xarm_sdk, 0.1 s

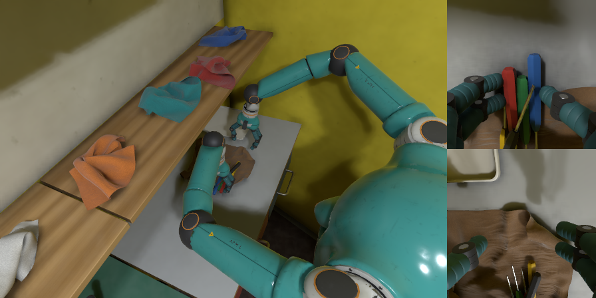R 595 -198 883, 13 10 -99, -95 -28 -15, 69, tips 0 -43 146, 12 42 147, -12 42 147. L 546 11 840, 1 -2 -100, 96 29 1, 34, tips 0 27 145, 12 -25 147, -12 -23 146. Base. Camera 84 419 1659, 51 -49 -71, -74 -66 -7
right.set_servo_cartesian([595.4, -197.7, 883.5, -171.2, 3.5, -72.8])
right.set_gripper_position(463)
right.move_thumb(0.0, -43.4, 145.7)
right.move_index(11.5, 42.4, 146.8)
right.move_middle(-11.5, 42.4, 147.0)
left.set_servo_cartesian([545.7, 11.4, 840.0, 179.7, 1.3, 106.8])
left.set_gripper_position(226)
left.move_thumb(0.0, 26.8, 145.5)
left.move_index(11.5, -25.1, 146.7)
left.move_middle(-11.5, -22.6, 146.3)
base.move(0.0, 0.0, 0.0)

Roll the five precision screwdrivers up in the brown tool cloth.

right.set_servo_cartesian([595.5, -197.6, 883.5, -171.2, 3.5, -72.8])
right.set_gripper_position(465)
right.move_thumb(0.0, -42.9, 145.7)
right.move_index(11.5, 41.9, 146.8)
right.move_middle(-11.5, 41.9, 147.0)
left.set_servo_cartesian([547.0, 11.5, 839.0, 179.7, 1.3, 106.9])
left.set_gripper_position(126)
left.move_thumb(0.0, 23.5, 144.1)
left.move_index(11.5, -21.4, 146.1)
left.move_middle(-11.5, -20.6, 146.1)
